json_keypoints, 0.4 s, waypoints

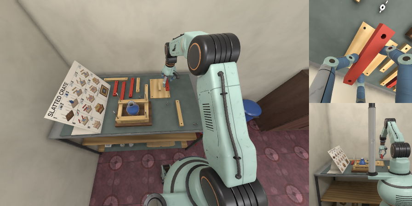R 612 81 137, 2 1 -100, 0 100 1, 58, tips 0 -13 145, 42 26 147, -42 26 147. Base. Camera 38 206 737, 54 -3 -84, -5 -100 0
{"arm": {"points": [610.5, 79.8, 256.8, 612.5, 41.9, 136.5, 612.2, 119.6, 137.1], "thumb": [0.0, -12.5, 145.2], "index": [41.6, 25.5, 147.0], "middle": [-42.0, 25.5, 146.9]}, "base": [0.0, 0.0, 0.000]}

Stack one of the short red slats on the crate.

{"arm": {"points": [511.5, 160.9, 318.1, 512.7, 132.4, 197.4, 512.5, 194.7, 198.8], "thumb": [0.0, -7.4, 142.8], "index": [41.2, 21.7, 146.9], "middle": [-41.6, 21.6, 146.8]}, "base": [0.0, -0.2, 0.000]}
